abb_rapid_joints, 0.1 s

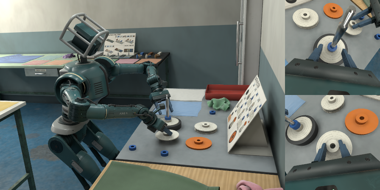R joints 92 59 -107 107 87 -31 -1, 529 -167 51, 46 54 -71, 76 -65 0, 39. L joints 81 42 -88 116 60 -49 31, 487 25 86, 45 -55 -70, -78 -63 0, 62. Torso joints 281. Base. Camera 823 -1546 712, -27 91 -31, 96 27 -6
T_ROB_R: MoveAbsJ [92.0,58.7,-106.7,107.3,87.3,-30.7,-1.1], vmax, fine, tool0;
T_ROB_R: g_MoveTo 39.0;
T_ROB_L: MoveAbsJ [81.0,42.2,-87.9,116.1,60.3,-48.6,31.4], vmax, fine, tool0;
T_ROB_L: g_MoveTo 61.8;
Set_torso [280.8];
Set_base [0.0,0.0,0.0];

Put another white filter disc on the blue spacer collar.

T_ROB_R: MoveAbsJ [95.6,58.7,-104.1,109.3,88.8,-35.5,1.3], vmax, fine, tool0;
T_ROB_R: g_MoveTo 35.4;
T_ROB_L: MoveAbsJ [82.5,45.6,-86.8,119.1,62.9,-49.8,30.7], vmax, fine, tool0;
Set_base [-0.2,-0.1,0.0];
